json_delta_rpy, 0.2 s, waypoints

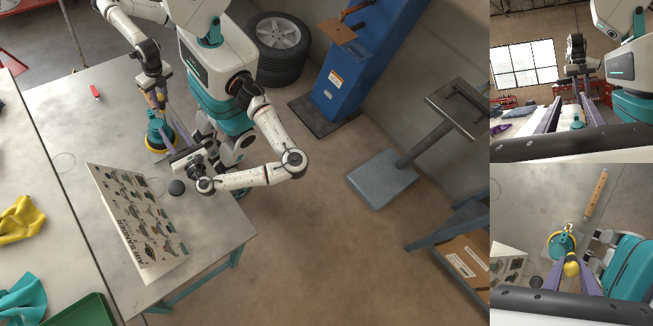R 307 2 239, 1 0 -100, -97 -23 -1, 33. L 354 177 306, -1 -100 6, -100 1 0, 48. Base. Camera 536 782 1203, -33 -34 -88, -82 57 8

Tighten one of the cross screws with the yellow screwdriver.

{"right": {"position": {"x": 0.3, "y": -0.4, "z": 0.1}, "rotation": {"roll": 0.0, "pitch": 0.3, "yaw": 53.6}, "grip": 0.00}, "left": {"position": {"x": 0.2, "y": 0.6, "z": 0.4}, "rotation": {"roll": -0.1, "pitch": -0.1, "yaw": 0.4}}, "base": {"forward": -0.1, "left": 0.0, "turn_left": 0.0}}
